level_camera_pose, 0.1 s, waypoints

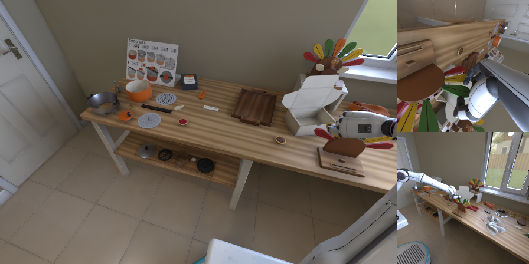R 672 574 592, 42 47 78, -89 37 26, 25, tips 23 34 155, 24 98 157, 9 63 92, -14 59 82, -32 58 74. Base. Camera 1600, 0 72 69, 100 0 0
R668644398542547578411537526025t500500500i500500500m500500500r500500500l500500500 B500500500

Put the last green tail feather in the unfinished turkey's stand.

R667643397541548578410536525025i500502500 B500501500
